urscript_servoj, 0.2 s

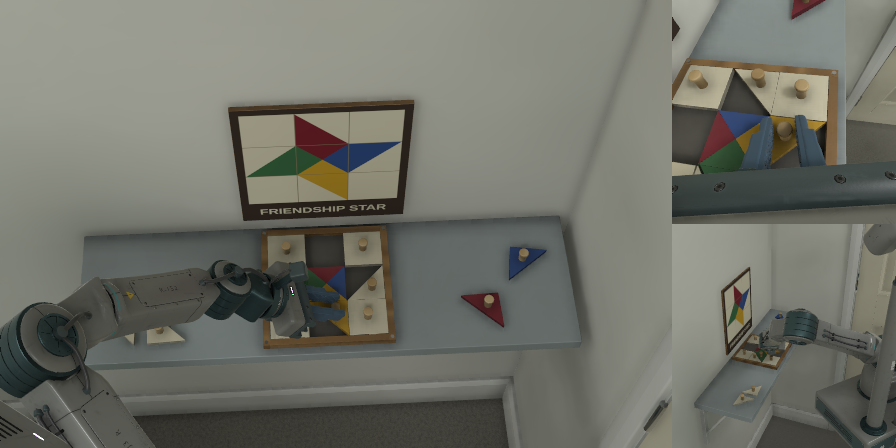R joints -85 59 -57 117 -12 17 -83, 532 191 36, 61 -47 -64, -61 -80 0, 21. Torso joints 490. Camera -99 -293 1641, 41 31 -86, 61 -79 0
servoj([-1.4828, 1.0354, -0.9973, 2.0341, -0.2145, 0.2939, -1.4409])
rq_move(206)
set_torso([0.490])

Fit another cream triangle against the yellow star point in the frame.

servoj([-1.5146, 1.0008, -1.0181, 2.0547, -0.2289, 0.2962, -1.4469])
